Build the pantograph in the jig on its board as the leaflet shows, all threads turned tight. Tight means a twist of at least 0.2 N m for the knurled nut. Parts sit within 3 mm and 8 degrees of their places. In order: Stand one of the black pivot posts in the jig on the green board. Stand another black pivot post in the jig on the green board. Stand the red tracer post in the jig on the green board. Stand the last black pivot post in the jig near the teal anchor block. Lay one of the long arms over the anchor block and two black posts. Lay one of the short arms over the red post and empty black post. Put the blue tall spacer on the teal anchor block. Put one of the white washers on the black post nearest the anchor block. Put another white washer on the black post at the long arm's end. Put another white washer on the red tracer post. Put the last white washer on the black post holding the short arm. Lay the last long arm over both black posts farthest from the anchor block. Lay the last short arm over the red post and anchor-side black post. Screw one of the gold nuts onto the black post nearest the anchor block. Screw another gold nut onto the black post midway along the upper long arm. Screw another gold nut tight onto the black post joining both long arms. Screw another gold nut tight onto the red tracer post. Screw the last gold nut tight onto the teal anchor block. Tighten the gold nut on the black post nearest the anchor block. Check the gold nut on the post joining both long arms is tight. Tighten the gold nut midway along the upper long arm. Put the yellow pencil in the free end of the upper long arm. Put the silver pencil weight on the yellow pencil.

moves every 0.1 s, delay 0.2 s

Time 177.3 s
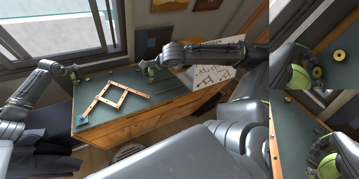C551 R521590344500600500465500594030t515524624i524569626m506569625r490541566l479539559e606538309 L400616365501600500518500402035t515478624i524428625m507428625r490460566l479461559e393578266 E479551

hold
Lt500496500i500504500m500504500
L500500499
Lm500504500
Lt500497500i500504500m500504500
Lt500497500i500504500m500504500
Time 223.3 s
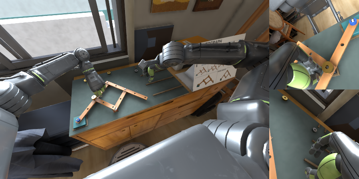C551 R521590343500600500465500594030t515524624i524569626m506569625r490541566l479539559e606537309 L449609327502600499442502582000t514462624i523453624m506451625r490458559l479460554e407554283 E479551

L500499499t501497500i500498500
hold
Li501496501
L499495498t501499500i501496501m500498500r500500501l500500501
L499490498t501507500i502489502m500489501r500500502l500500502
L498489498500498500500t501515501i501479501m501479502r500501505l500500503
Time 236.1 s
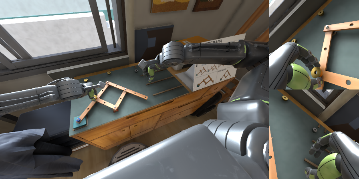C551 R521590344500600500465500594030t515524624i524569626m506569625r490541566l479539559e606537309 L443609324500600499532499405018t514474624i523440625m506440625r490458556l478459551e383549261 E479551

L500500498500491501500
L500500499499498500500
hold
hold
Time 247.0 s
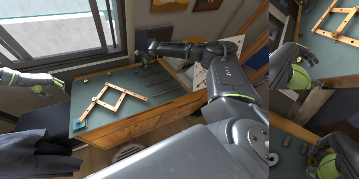C551 R523614403500600499480501598018t514529624i524560625m506563625r491541558l479540553e581546327 L403591317501600500424500435036t514478624i523427626m506428625r490460566l479461560e370548230 E479551

R487491475500470500500
R487492474500469500500
R488492475500469501500
R488493475500469500500
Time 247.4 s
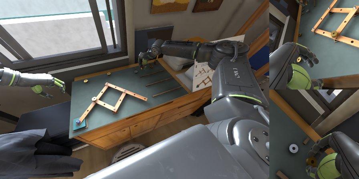C551 R517610393500600500441500581018t514529624i524560625m506563625r490542556l478541551e587545324 L403592317501600500424500435036t514478624i523427626m506428625r490460566l479461560e370548230 E479551

R488493476500470500500
R487493475500470500500t503516495r500501500l500501500e495505503
R487493475500469500500e493504504
R487494475500469500500e490505505
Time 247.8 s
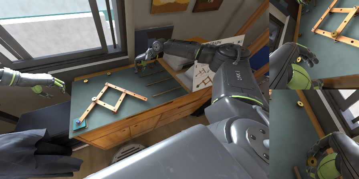C551 R511607383500600500412500547018t514529624i524560625m506563625r490542556l478541551e589548323 L403592317501600500424500435036t514478624i523427626m506428625r490460566l479461560e370548230 E479551

R488494476500470500500e488505506
R488495476500470500500e484504507
R487494475500469500500e483503508
R487495475500470500500e480503509
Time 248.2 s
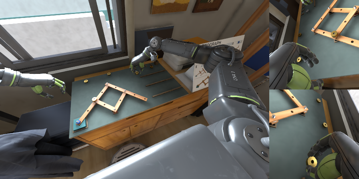C551 R505605372500600500400500503018t515529624i524561625m506563625r490543556l478542551e585550325 L403592317500600500424500435036t514478624i523427626m506428625r490460566l479461560e370549230 E479551

R487496475500469500500e479502508
R488497476500470500500e478501508
R488497476500470500500e476500508
R487496476500470500500
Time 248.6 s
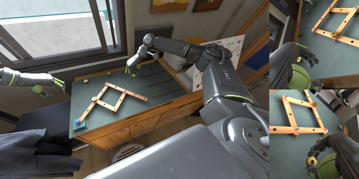C551 R500603362500600500410500457018t515529624i524561625m506563625r490543556l478542551e578551329 L403591317501600500424500435036t514478624i523427626m506428625r490460566l479461560e370548230 E479551

R487496476500470500500
R487498475500470499500
R488498475500470499500
R488498475500470500500e471498504
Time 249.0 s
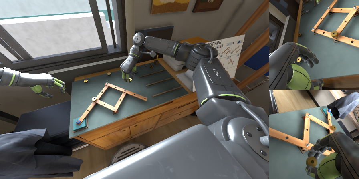C551 R494601352499600500438499422018t515529624i524561625m506563625r490543556l478542551e567551332 L403591317501600500424500435036t514478624i523427626m506428625r490460566l479461560e370548230 E479551

R490499480500475500500e476497502
R493500486500483500500
R497502492500491500500
hold
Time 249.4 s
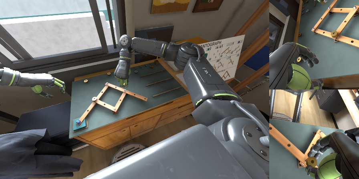C551 R488601342500600500477500403018t515529624i524561625m506563625r490543556l478542551e556551333 L403592317501600500424500435036t514478624i523427626m506428625r490460566l479461560e370548230 E479551

hold
hold
hold
R501506498
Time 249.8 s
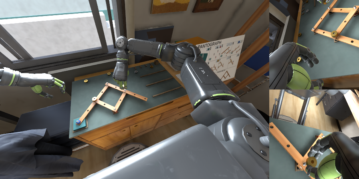C551 R487602340500600500485500401018t515529624i524561625m506563625r490543556l478542551e554551333 L403592317501600500424500435036t514478624i523427626m506428625r490460566l479461560e370548230 E479551

R501513497
R501514498
R501510499500500500500
R500508499
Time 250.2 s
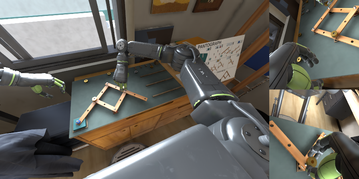C551 R487606339500600500484500401018t515529624i524561625m506563625r490543556l478542551e554553333 L403592317501600500424500435036t514478624i523427626m506428625r490460566l479461560e370548230 E479551

R500506499
R501503499
hold
hold
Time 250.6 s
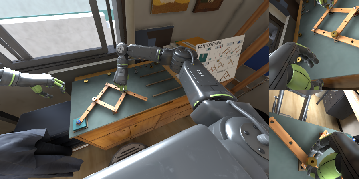C551 R487610339500600500484500401018t515529624i524561625m506563625r490543556l478542551e553555333 L403592317501600500424500435036t514478624i523427626m506428625r490460566l479461560e370548230 E479551

hold
hold
R501499500500505500500t502519494i498490497m500492497
R501499500500511500500t502520494m500491497
R501500499500520500500i498489497e517497499
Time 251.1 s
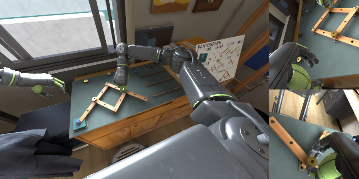C551 R487610339500600500483500401018t515529624i524561625m506563625r490543556l478542551e553555333 L403592317501600500424500435036t514478624i523427626m506428625r490460566l479461560e370548230 E479551

R502500499500529500500
R501499499500532501500
R501500500500533501500
R501500500500533500500
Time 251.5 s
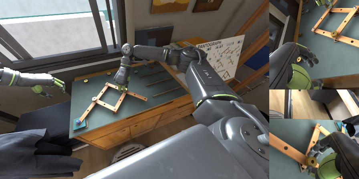C551 R487610339500600500451500413017t514529624i525560626m507563625r490543556l478542551e561555333 L403592317501600500424500435036t514478624i523427626m506428625r490460566l479461560e370548230 E479551

R501500499500533500500t505520494i497490496m499490496e528493493 L501499499
R501500499500533500500
R500499500500533501500
R500499500500532501500
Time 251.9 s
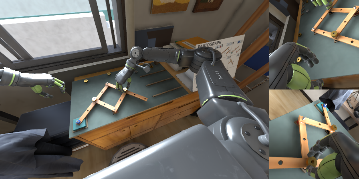C551 R487609339500600500416500446017t514529624i524560626m506563625r490543556l478542551e573554330 L403591317501600500424500435036t514478624i523427626m506428625r490460566l479461560e370548230 E479551

R501500499500532500500
R501500499500533500500e511483495
R500499500500534500500
R500500500500533500500
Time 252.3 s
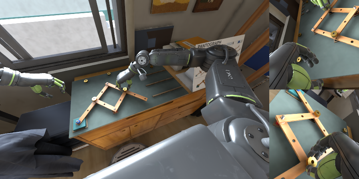C551 R486610339500600500400500492017t515529624i523561626m506563625r490543556l478542551e582550327 L403591317501600500424500435036t514478624i523427626m506428625r490460566l479461560e370548230 E479551

R501500499500533500500
R501500500500533500500
R500499500500533500500
R500499500500534500500
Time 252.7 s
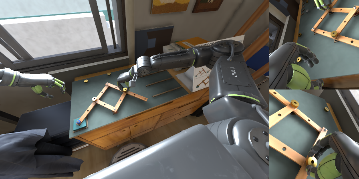C551 R486610339500600500409500540017t515530624i523561626m506563625r490543556l478542551e583545326 L403592317501600500424500435036t514478624i523427626m506428625r490460566l479461560e370549230 E479551

R500499500500534500500
R500500500500533500500e477502509
R500499500500533500500
R501499500500533500500
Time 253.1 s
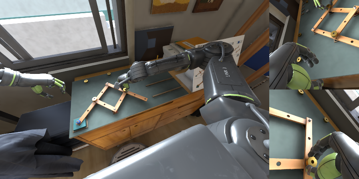C551 R486610339500600500439500579017t515529624i523561626m506563625r490543556l478542551e578547329 L403592317501600500424500435036t514478624i523427626m506428625r490460566l479461560e370549230 E479551

R501500500500533500500t502520493e469502507
R501499500500533500500
R501499500500533500500
R501500500500533500500e467504503
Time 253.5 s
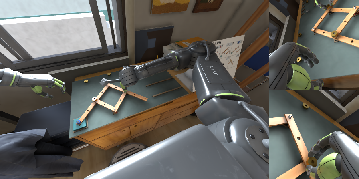C551 R486609339500600500484500599017t515529624i523560625m506563625r490543556l478542551e566547332 L403592317501600500424500435036t514478624i523427626m506428625r490460566l479461560e370548230 E479551

R501500500500533500500e469495502
R501500500500533500500e468486500 Le501501500
R501499500500530500500e472482498
R502499499500519500500e483488498
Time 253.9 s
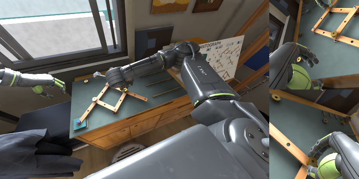C551 R486611339500600500533500594017t514530624i523560625m506563625r490543556l478542551e552549334 L403592317501600500424500435036t514478624i523427626m506428625r490460566l479461560e370549230 E479551

hold
R502499500499501500500
hold
hold
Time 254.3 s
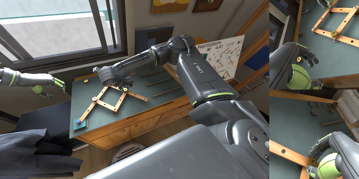C551 R486610340500600500554500584017t514529624i523560625m506563625r490543556l478542551e545543333 L403592317501600500424500435036t514478624i523427626m506428625r490460566l479461560e370549230 E479551

hold
R501499499500498500500t503514496i499493498m500493497e499494499
R502499499500497500500t501504499i500498499m500498499e501491499
R502498499500497500500t500499500i500501500m500501500e501491499
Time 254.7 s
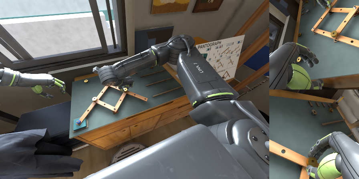C551 R486610340500600499554501584017t514529624i523560625m506563625r490543556l478542551e545543333 L403592317501600500424500435036t514478624i523427626m506428625r490460566l479461560e370549230 E479551

R502499499500493500500t499497500i500503500m500503500e503491499
R501499500500476501500t500495500i500506500m500505500
R501499500500458501500t500494500i500510500m500507500r500499504l500500503
R502499499500450500500i500507500m500504500l501498505
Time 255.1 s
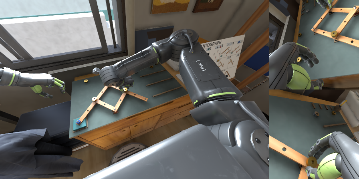C551 R486610339500600499544501590023t514527624i524563626m506565625r490543556l478542551e545539333 L403591317501600500424500435036t514478624i523427626m506428625r490460566l479461560e370549230 E479551

R502499499500448500500t501499500r500498507l501497504
R501498499500448501500l501498504e550501492
R500499499500448501500r500499505l500500503
R501499499501452501500t500501500r500500502l500500503e537499489
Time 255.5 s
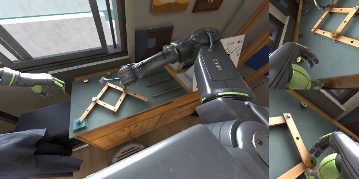C551 R486610339501600499472501596034t515522624i524571626m506570625r490541562l479539556e562538332 L403591317501600500424500435036t514478624i523427626m506428625r490460566l479461560e370549230 E479551

R501499500500457501500r500500502
R501498500500462501500
R501499500500467501500
R501499500500470500500
